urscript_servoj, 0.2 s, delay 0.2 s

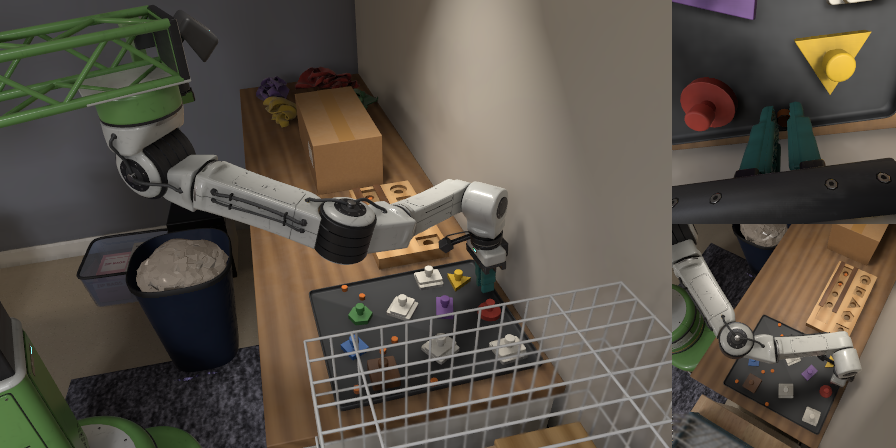R joints 56 76 -99 72 77 -74 35, 913 -281 30, 8 -3 -100, 28 96 0, 14. Torso joints 417. Base. Camera 213 -927 852, 38 73 -57, 86 -50 -7
servoj([0.9840, 1.3330, -1.7297, 1.2615, 1.3370, -1.2852, 0.6175])
rq_move(218)
set_torso([0.417])
set_base([0.000, 0.000, 0.0000])

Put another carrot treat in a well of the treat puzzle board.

servoj([1.0153, 1.4265, -1.6938, 1.4745, 1.3772, -1.3796, 0.7836])
rq_move(226)
set_base([0.000, 0.000, 0.0001])
